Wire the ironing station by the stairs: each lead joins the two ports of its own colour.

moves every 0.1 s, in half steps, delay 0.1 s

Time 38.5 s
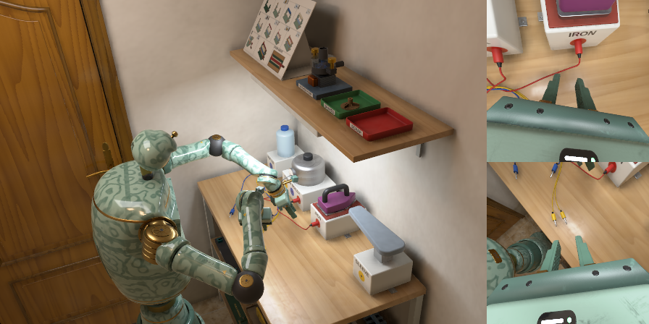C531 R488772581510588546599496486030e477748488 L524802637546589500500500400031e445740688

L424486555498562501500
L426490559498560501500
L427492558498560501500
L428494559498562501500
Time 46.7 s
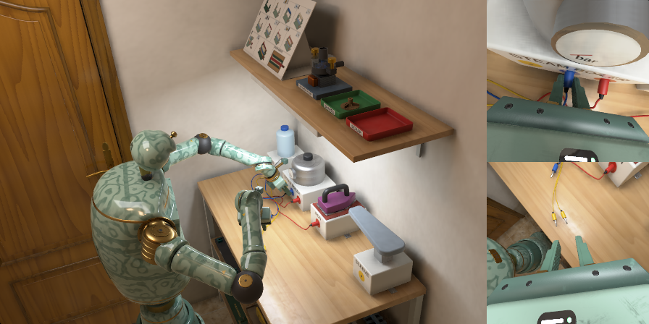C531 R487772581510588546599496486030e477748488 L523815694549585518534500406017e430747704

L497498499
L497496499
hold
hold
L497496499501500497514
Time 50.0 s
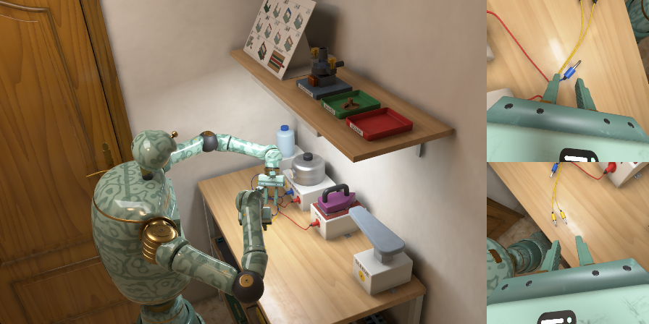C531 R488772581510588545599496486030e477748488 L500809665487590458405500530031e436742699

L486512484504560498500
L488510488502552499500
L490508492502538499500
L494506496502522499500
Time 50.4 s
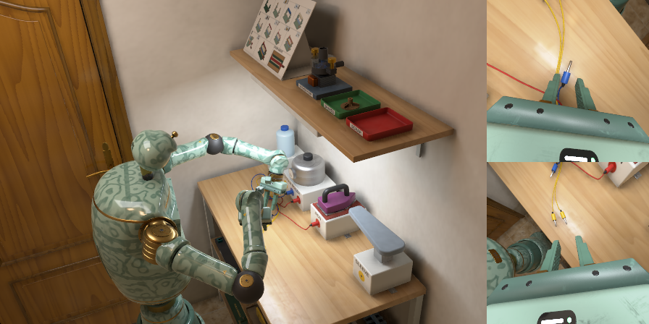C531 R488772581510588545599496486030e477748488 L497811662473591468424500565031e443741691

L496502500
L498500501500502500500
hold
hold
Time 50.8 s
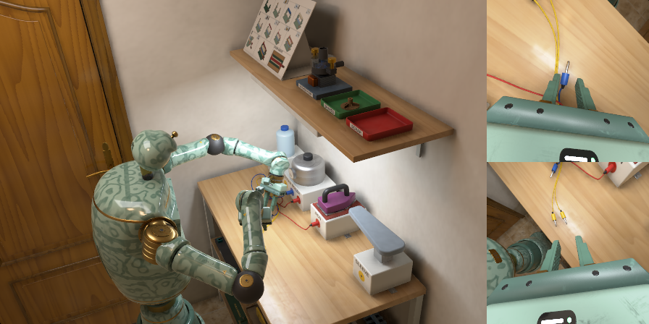C531 R488772581510588546599496486030e477748488 L497812662471591470428500570031e444741689

L495508494500502500493
L487518486
L482530480
L479536479
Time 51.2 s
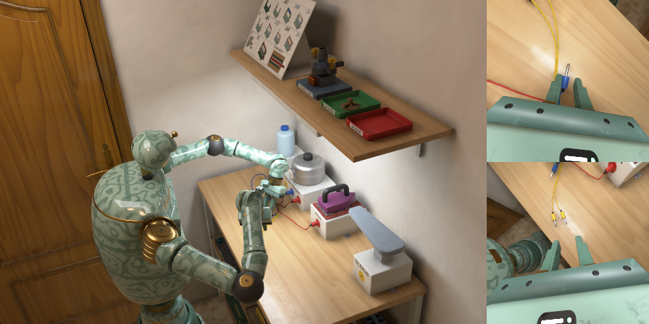C531 R488772581510588546599496486030e477748488 L495815660471591471429500570024e444742690

L481536478
L485532483e497510499
L491524489
L497516497
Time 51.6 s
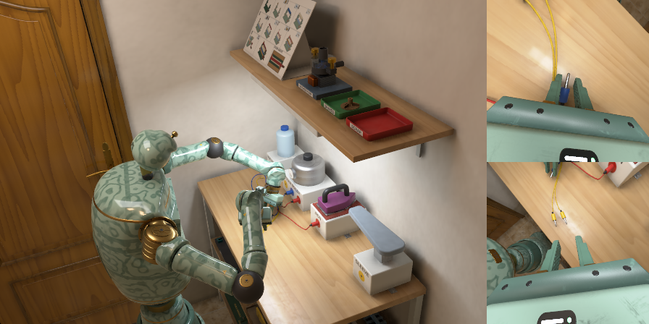C531 R488772581510588546599496486030e477748488 L492822656471591471429500570024e443746690

L505510506
L515504513
L521502521
L524502524
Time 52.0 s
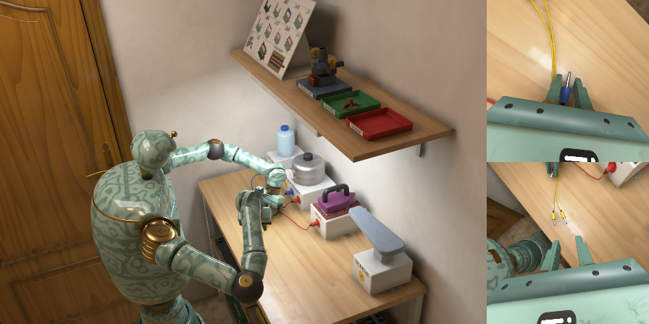C531 R487772581510588546599496486030e477748488 L494824657471591470429500570024e444747688

L522502523
L518502520
hold
hold
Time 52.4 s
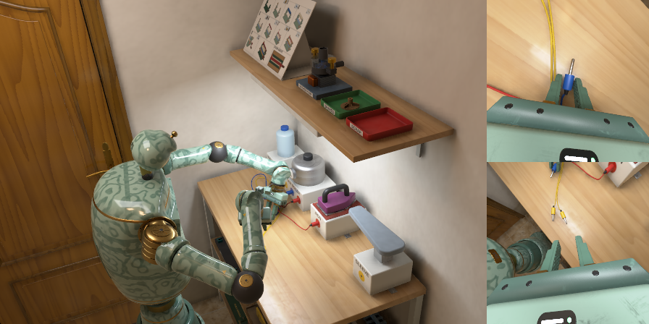C531 R488772581510588546599496486030e477748488 L498824661471591470429500570024e446748684

L500502504502500499500
L500502504502500499477
L501502502
hold
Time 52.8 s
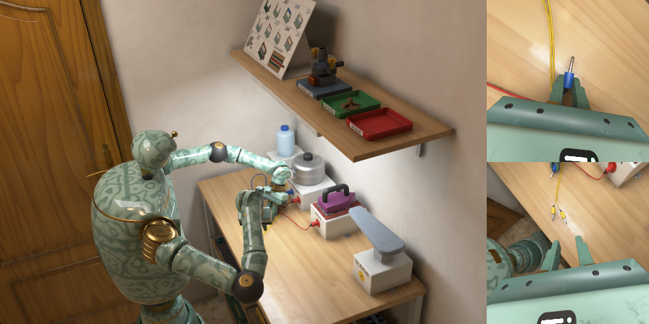C531 R488772581510588545599496486030e477748488 L498824662471591470429500570017e446748684

hold
hold
hold
L498476505
L497452512500498500500
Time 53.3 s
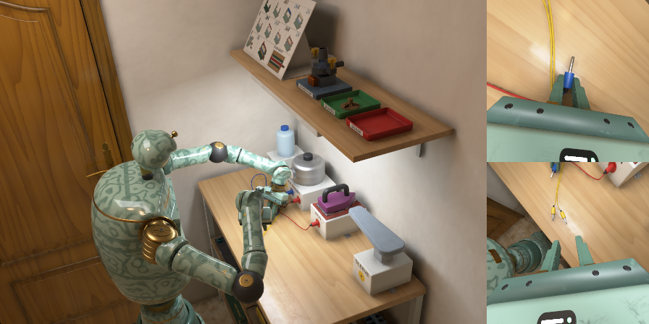C531 R488772581510588546599496486030e477748488 L498824662471591471429500570017e447748684

L495442527500478500500
L493450536500458500500
L492458545498446501500
L491466548498442501500
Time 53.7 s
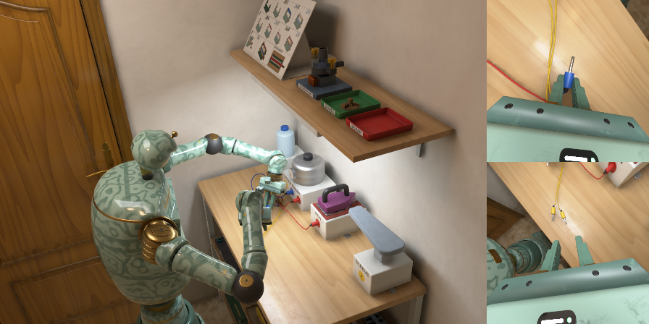C531 R488772581510588546599496486030e477748488 L497813668477591466416500555017e442742692

L490472551500442500500
L490476555500442500500
L491478557500442500500
L491480557500442500500
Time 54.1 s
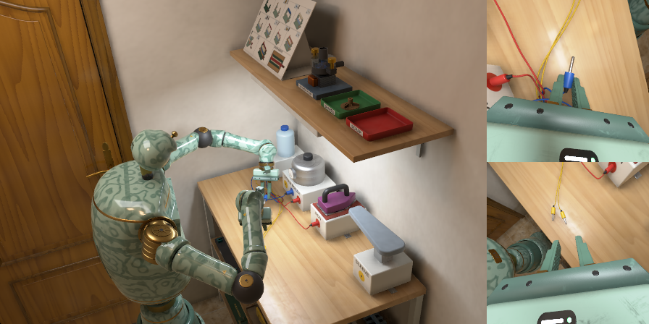C531 R488772581510588546599496486030e477748488 L495807679493591459401500516017e430739704

L491484557500442500500
L490486560500442500500
L491488561500442500500
L491488561500442500500
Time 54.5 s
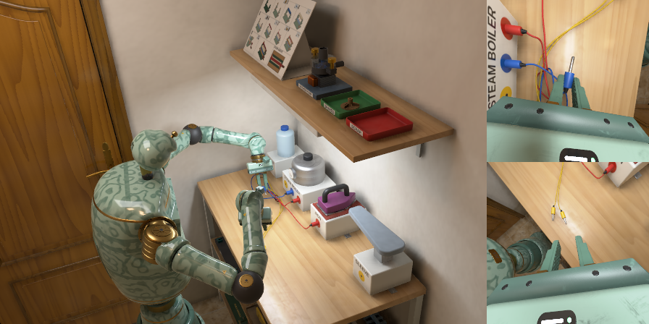C531 R488772581510588546599496486030e477748488 L494804690509591459402500479017e418739713

L489492562500442500500
L490494564500442500500
L491494566500442500500
L491494566501442502500
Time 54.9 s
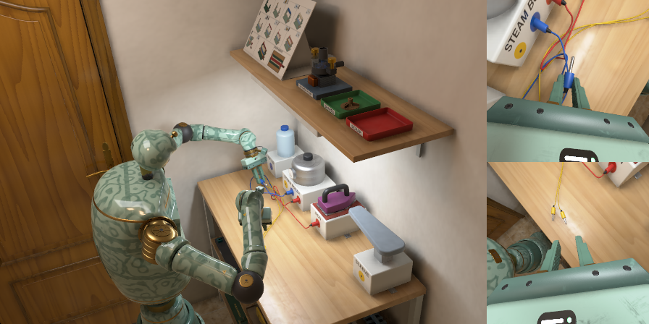C531 R488772581510588546599496486030e477748488 L492803703525591466420500441017e407738717

L491498566503442501500
L491500566502442499500
L491502566500442500500
L492502568500442500500
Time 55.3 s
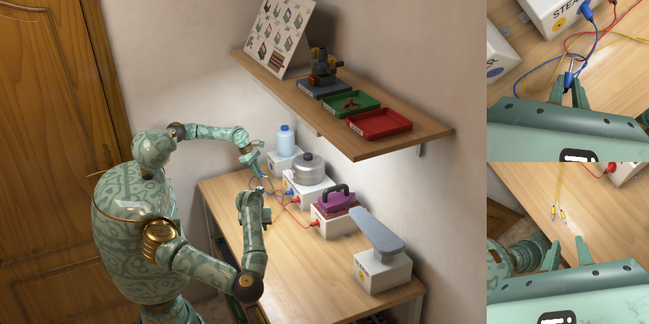C531 R488772581510588546599496486030e477748488 L490802719537591481456500410017e399738720

L492506568502442499500
L493508567502442499500e490494502
L493512567501440502500
L495516566501442502500
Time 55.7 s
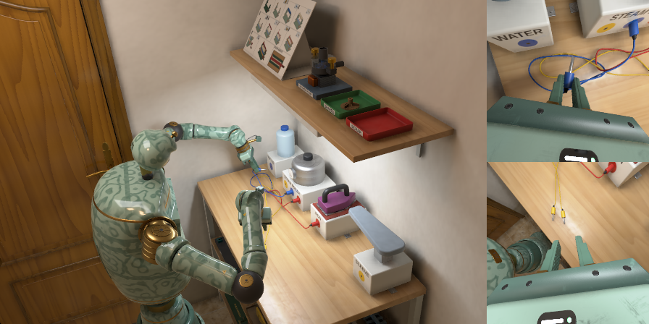C531 R488772581510588545599496486030e477748488 L488804733542591498496500400017e396738721

L499526564500448500500
L503534563502458499500
L508538545502474499500
L513534527
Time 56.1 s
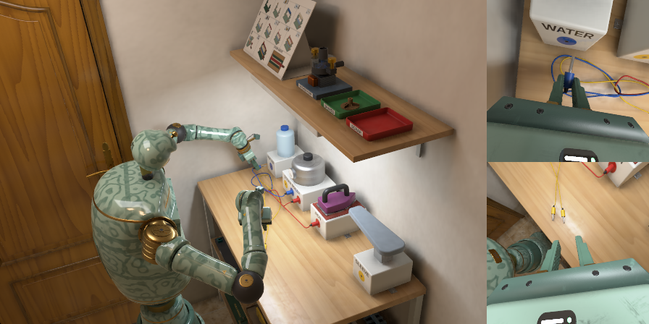C531 R488772581510588546599496486030e477748488 L488809744540591511528499404017e399739720

L509520511
hold
hold
L498498501
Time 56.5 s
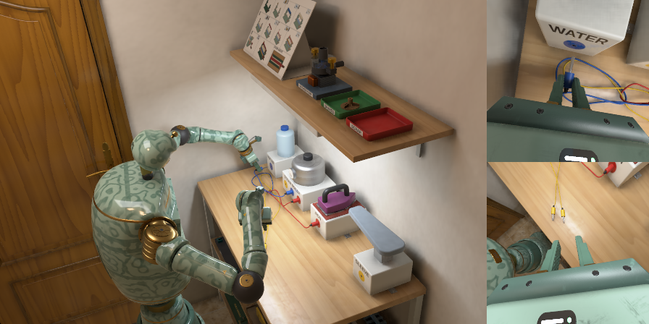C531 R488772581510588545599496486030e477748488 L490814748539591513532500405017e403742719

L501500502
L511502506499498503500
L522502510
L527502510499498503500
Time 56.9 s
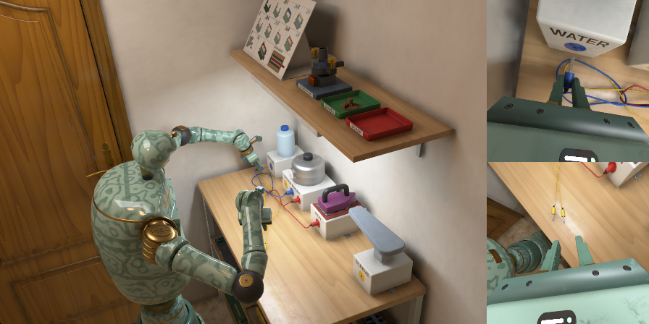C531 R488772581510588545599496486030e477748488 L491814749539591513533500406017e404742718

L524500509
L524498509
L527498510
L529498511
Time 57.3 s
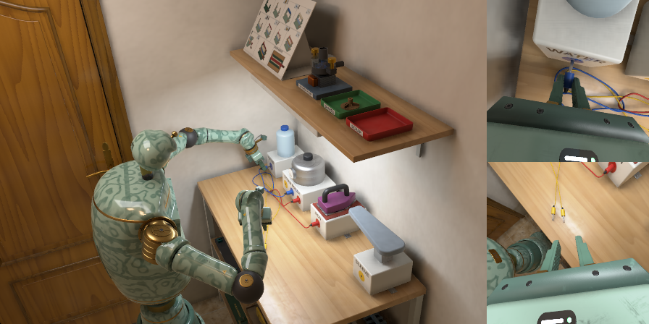C531 R488772581510588545599496486030e477748488 L496815751538592513533499406017e412744715

L533498514502500499500
L536498516
L539498517
L539498517
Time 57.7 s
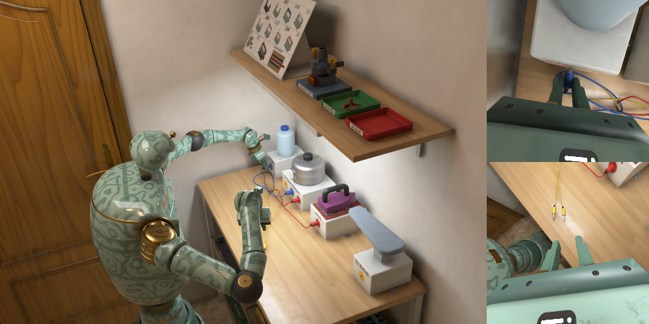C531 R487772581510588546599495487030e477748488 L500815752535593511533499406017e420746710

L526498512
L508496507
L500496504
L496496502
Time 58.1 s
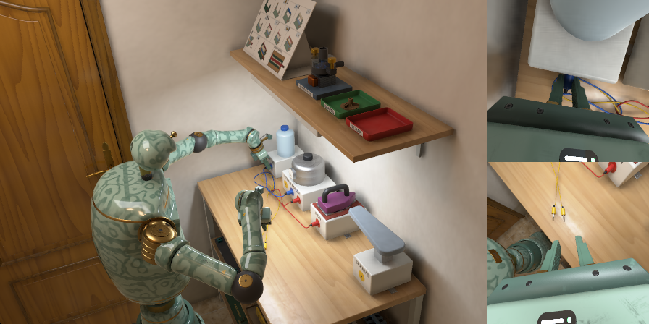C531 R487772581510588546599496486030e477748488 L502815752535593512533499406017e424747708

L496496500
hold
L497496497
hold
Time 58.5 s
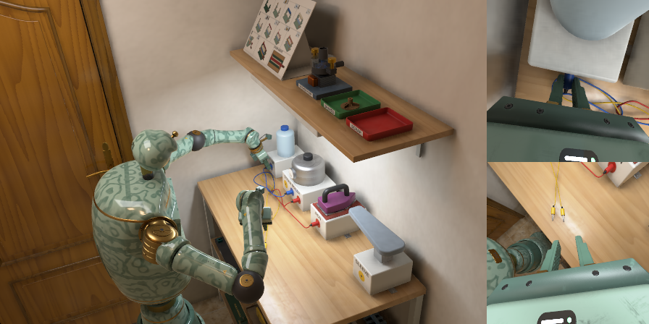C531 R488773581510589545599496486030e477748488 L502815752537592513533500406017e420746711

hold
L495496498500500500514
hold
hold
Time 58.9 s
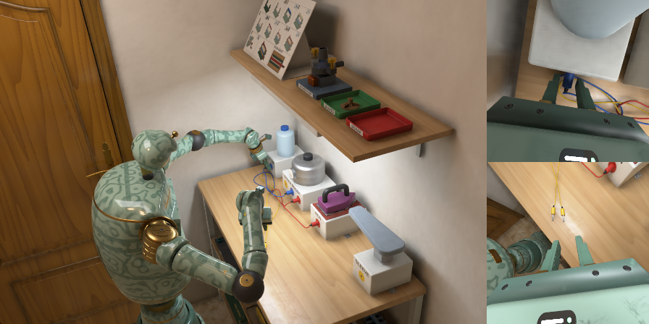C531 R488772581510588545599496486030e477748488 L501815752537592513534500406031e420746711

hold
L498498501
L488478497
L474458488
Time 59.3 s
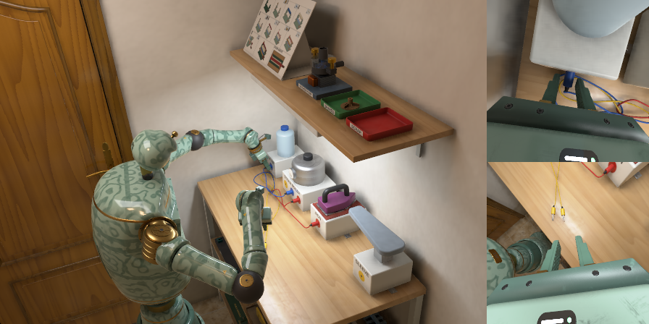C531 R488773581510588545599496486030e477748488 L501815752537592513533500406031e419746711

L460450466499508498500
L453456440499520498500
L454466415500536500500
L463472396498550501500
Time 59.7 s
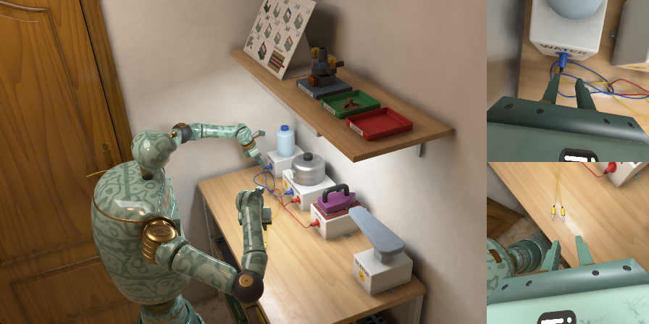C531 R488772581510588546599496486030e477748488 L493805744539591510525500403031e406739718

L474480386497558499500
L481486383497562499500
L487494381497562499500e490492502
L490496379497560499500
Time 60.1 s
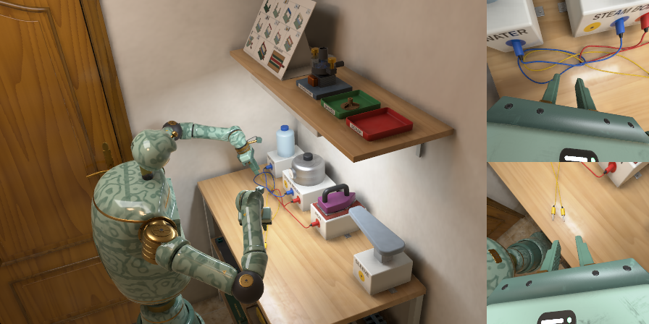C531 R488772581510588546599496486030e477748488 L488801724541591496490500401031e395737721

L491498381497560499500
L491500381498560501500
L494502382498562501500
L496504381497560499500
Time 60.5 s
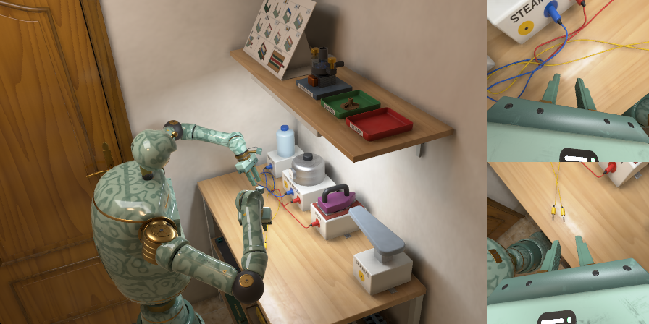C531 R488772581510588545599496486030e477748488 L486801696534591477445500417031e397736721

L497508383497560499500
L496510385497560499500
L496510385497560499500e564500477
L496512385497558499500
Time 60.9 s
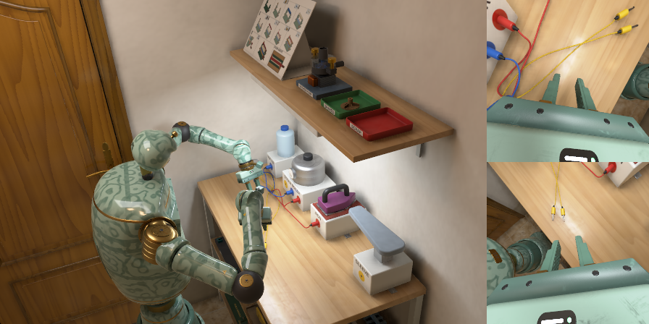C531 R488772581510589545599496486030e477748488 L486803672522591464414500448031e406737718

L495514388498558501500
L493516389498558501500
L494518391497558499500
L492522391497558499500
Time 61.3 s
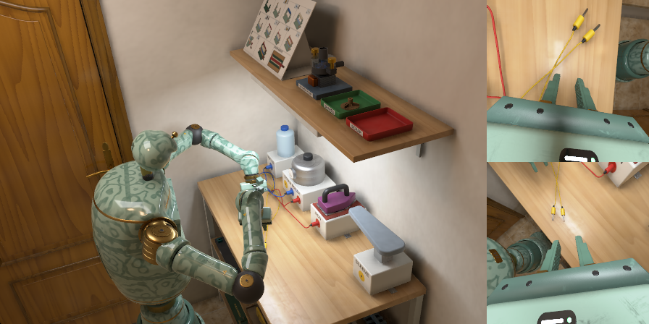C531 R488772581510589545599496486030e477748488 L485806648504590458401499488031e421738711

L492524396497558499500
L489526404498554501500
L490524425498542501500
L491518451499528498500
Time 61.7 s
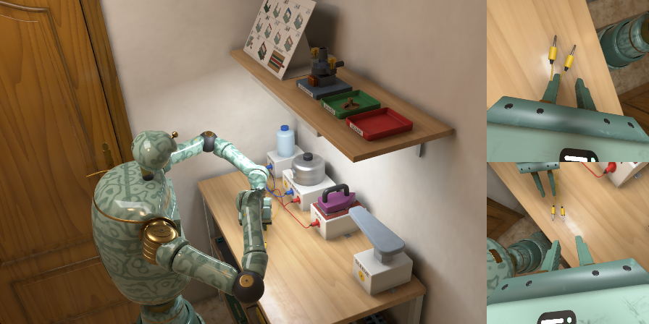C531 R488772581510589545599496486030e477748488 L483812627487590458404499528031e437742698

L494508477499514498500
hold
hold
hold
hold
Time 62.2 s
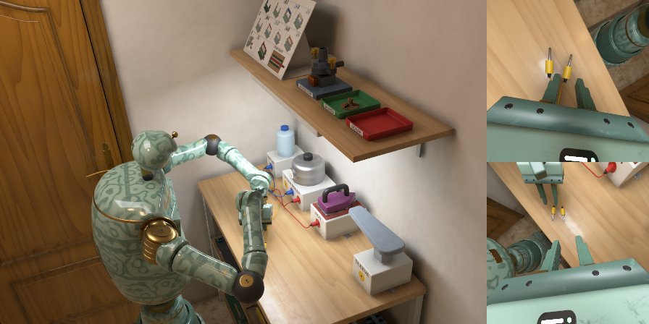C531 R488772581510588546599496486030e477748488 L482814623484590459407500537031e441743693

L498518496500502500500
L498536492500506500500
L497540488
L495532489
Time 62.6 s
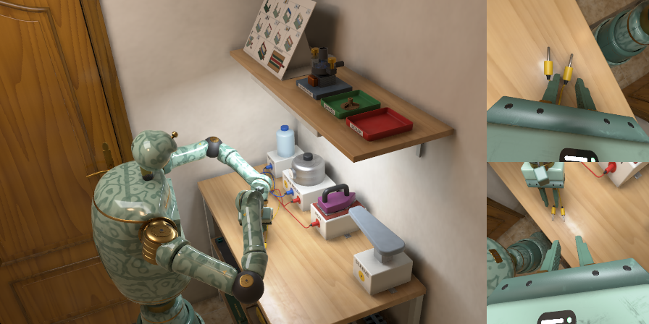C531 R488772581510588545599496486030e477748488 L482818622482590460408500539031e442745692

L495526489
L493522490
L497514493
hold
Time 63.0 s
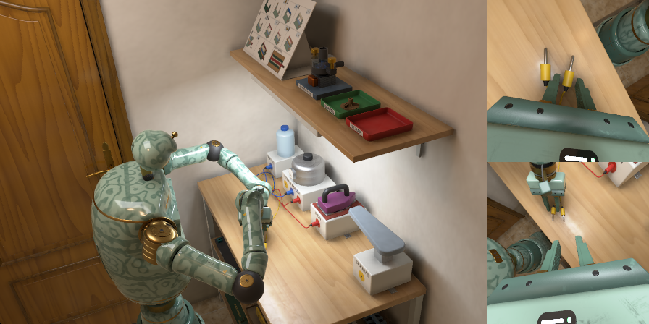C531 R488772581510588545599496486030e477748488 L481824619482590460408500539031e443749690

hold
L498498501500500500470
hold
hold
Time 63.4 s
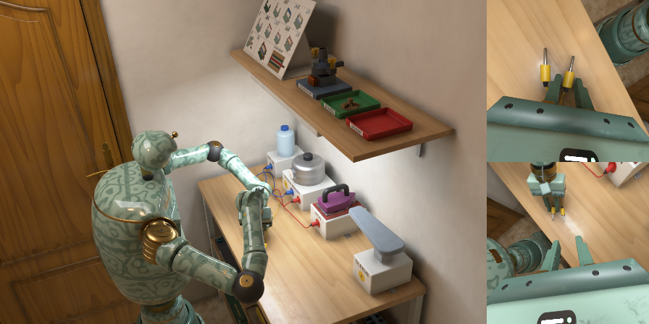C531 R488772581510588546599496486030e477748488 L481824619482590460408500539017e443749689

L500500500
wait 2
R501504506500512500500 L500474504
R504512514500528500500 L501450513500496500500
R507518521500544500500 L507440530500478500500
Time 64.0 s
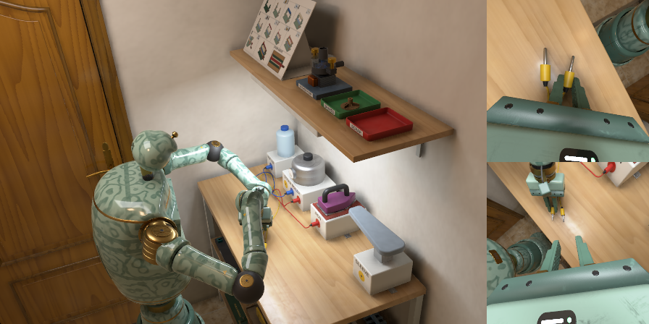C531 R488773582511588545599496483030e477748489 L481823620482590460408500539017e443749690

R507522525501554502500 L510446546500458500500
R508522527501558502500 L513454558500446500500e451468556
R508522527498558501500 L515462561500442500500e449474552
R507522525498560501500e525478559 L515470566501440502500
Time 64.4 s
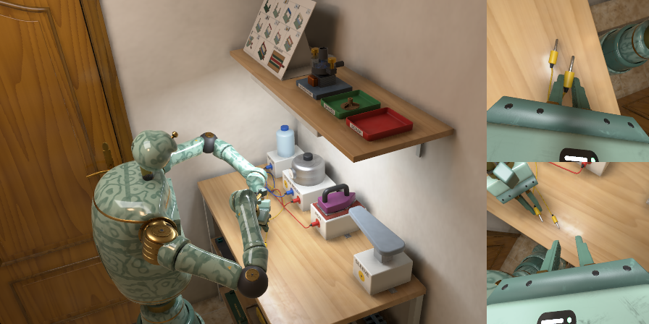C531 R490777587525589539586497450030e481750496 L483811628494590457401500515017e436742699

R505524526499560503500e526458561 L516476568501440502500
R505522526501560502500e524448562 L517478571500440500500
R505522526501560502500e520448568 L516482572502442499500
R505520526500560500500e517446571 L516484574502442499500
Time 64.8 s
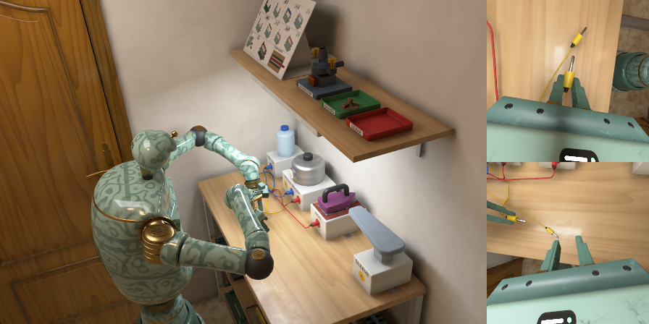C531 R491783592538589524558497418030e486743509 L487806643512590458404499471017e425739709

R505520524501558502500e510448579 L516486574500440500500
R505522524501558502500e506452574 L515490577500440500500
R503522525501560502500e500454577 L515492577502440499500
R500522524501560502500e495462579 L515494577502440499500
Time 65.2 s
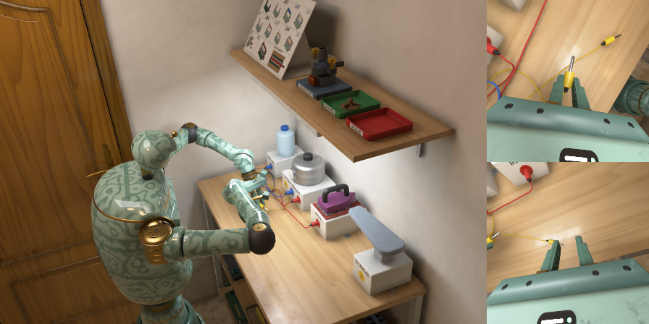C531 R493787597544590506519498402030e488733524 L490803658529590467425499434017e415737714

R500522524501560502500e491472577 L515498577501440502500
R502522523501558502500e490488569 L515500577501442502500
R501522526501560502500e489510567 L516502578502440499500
R501522526501558502500 L518504578502440499500
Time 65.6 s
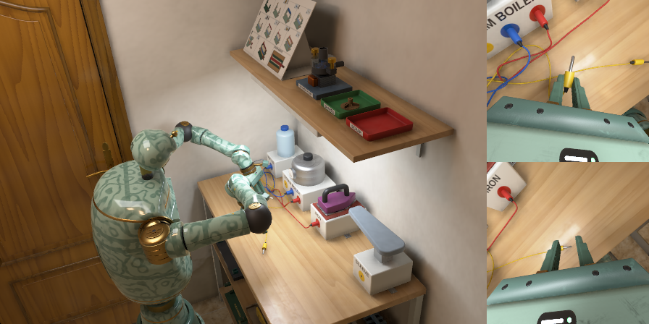C531 R493792603542590487475498403030e487727540 L494803675539590482459499409017e409736717

R498524525501558502500 L518510578500440500500
R498524525503558501500 L517514576500440500500
R498526525502558499500 L518518573503442501500
R497526523502558499500e481520549 L522526571503446501500
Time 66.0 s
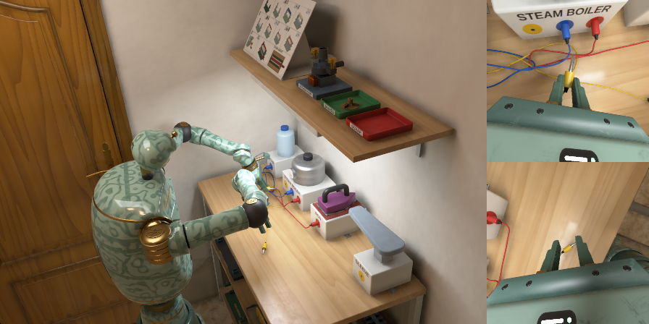C531 R493797607533591473441498419030e484732553 L497804689543590498496499400017e408738717

R497528523502558499500e479520549 L524534566502456499500
R496528524502560499500 L522540547502474499500
R496528524502560499500 L519536527502490499500
R497528523502558499500 L511522510500498500500
